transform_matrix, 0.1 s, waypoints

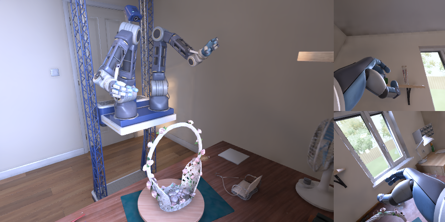R 656 -332 540, 81 56 -19, 58 -82 3, 36, tips 13 15 105, 20 63 105, 5 64 105, -9 34 56. L 642 150 708, 78 -62 -10, -45 -44 -78, 17, tips 14 -18 90, 14 -58 91, 5 -37 62, -8 -34 56. Camera 1270 -669 678, -74 61 -30, 64 77 0
right matrix: 0.133 0.575 0.807 0.656 0.135 -0.817 0.560 -0.332 0.982 0.034 -0.187 0.540; gripper: 0.036; thumb: 0.013 0.015 0.105; index: 0.020 0.063 0.105; middle: 0.005 0.064 0.105; ring: -0.009 0.034 0.056
left matrix: -0.442 -0.449 0.776 0.642 -0.650 -0.436 -0.622 0.150 0.618 -0.780 -0.099 0.708; gripper: 0.017; thumb: 0.014 -0.018 0.090; index: 0.014 -0.058 0.091; middle: 0.005 -0.037 0.062; ring: -0.008 -0.034 0.056

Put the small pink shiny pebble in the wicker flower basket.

right matrix: 0.174 0.773 0.610 0.697 0.262 -0.633 0.728 -0.357 0.949 0.033 -0.313 0.449; ring: -0.009 0.033 0.055
left matrix: -0.586 -0.471 0.660 0.643 -0.683 -0.151 -0.714 0.126 0.436 -0.869 -0.233 0.638; gripper: 0.015; thumb: 0.014 -0.020 0.090; index: 0.014 -0.059 0.092
